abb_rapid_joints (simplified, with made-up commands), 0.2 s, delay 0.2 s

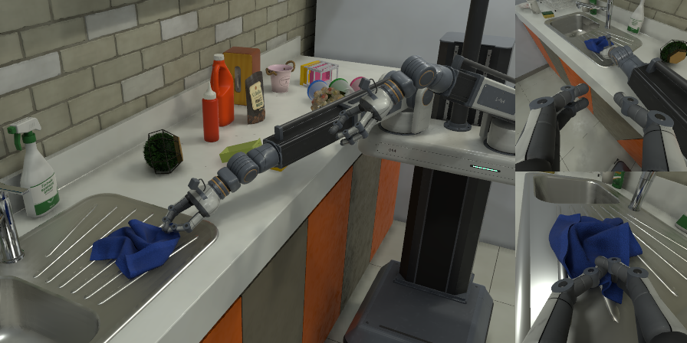R joints 22 84 264 -20 -24 99, 867 -536 28, 75 -46 -48, -40 -89 21, 0, tips 0 1 143, 12 0 145, -12 12 147. L joints -30 111 66 15 -58 73, 580 -205 248, 57 -59 -57, -72 -69 0, 36, tips 0 27 146, 12 -26 147, -12 -26 147. Torso joints 622. Camera 1762 197 766, -79 -42 -45, -47 88 0
T_ROB_R: MoveAbsJ [21.9,84.5,264.1,-20.1,-24.4,98.8], v10, fine, tool0;
T_ROB_R: g_MoveTo 0.0;
T_ROB_R: Set_thumb [0.0,0.6,143.0];
T_ROB_R: Set_index [11.5,-0.5,145.2];
T_ROB_R: Set_middle [-11.5,12.4,146.6];
T_ROB_L: MoveAbsJ [-30.5,111.4,66.4,15.0,-58.3,73.0], v10, fine, tool0;
T_ROB_L: g_MoveTo 35.8;
T_ROB_L: Set_thumb [0.0,27.1,145.7];
T_ROB_L: Set_index [11.5,-25.8,146.6];
T_ROB_L: Set_middle [-11.5,-25.8,146.6];
Set_torso [621.7];

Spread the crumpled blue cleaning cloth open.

T_ROB_R: MoveAbsJ [22.6,91.7,234.1,-11.4,-34.9,84.8], v600, fine, tool0;
T_ROB_R: Set_thumb [0.0,9.4,138.2];
T_ROB_R: Set_index [11.5,-8.3,141.5];
T_ROB_R: Set_middle [-11.5,0.3,141.8];
T_ROB_L: MoveAbsJ [-31.0,110.2,75.1,20.2,-56.9,68.0], v200, fine, tool0;
T_ROB_L: g_MoveTo 36.0;
T_ROB_L: Set_thumb [0.0,27.1,145.8];
T_ROB_L: Set_index [11.5,-25.4,147.0];
T_ROB_L: Set_middle [-11.5,-25.4,147.0];
